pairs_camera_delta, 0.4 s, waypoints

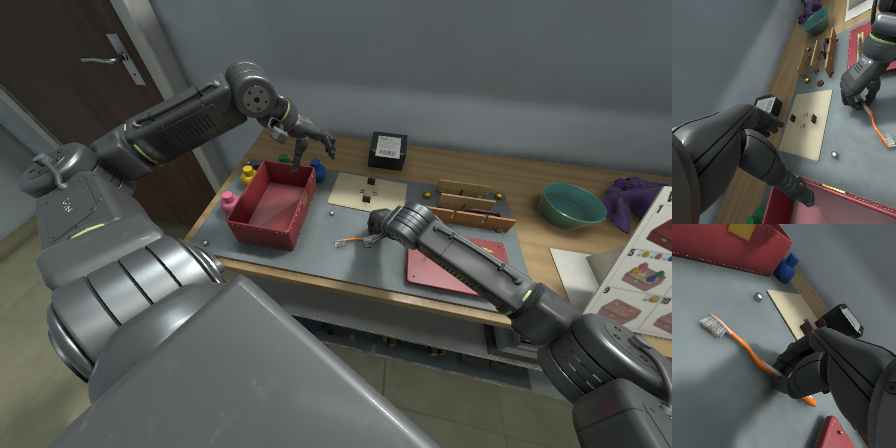R 104 31 641, -1 59 81, -21 -79 57, 6, tips 13 31 105, 20 49 105, 5 50 105, -8 34 50, -18 34 45. L -51 -144 559, 0 61 79, -85 42 -32, 81, tips 13 10 103, 18 -89 104, 3 -90 105, -11 -90 102, -24 -88 86. Base. Head 38 52. Camera 1311, 0 -61 -79

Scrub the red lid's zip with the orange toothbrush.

R: position x=+1 y=-15 z=-20 grip=-6 thumb thumb_x=+1 thumb_y=+12 thumb_z=-5 index index_x=-1 index_y=-6 index_z=-2 middle middle_x=+0 middle_y=-6 middle_z=-2 ring ring_x=+0 ring_y=+1 ring_z=-2 little little_x=+0 little_y=+1 little_z=-2 | L: position x=+0 y=+0 z=+0 | base forward=+0 left=+0 turn_left=+0.0
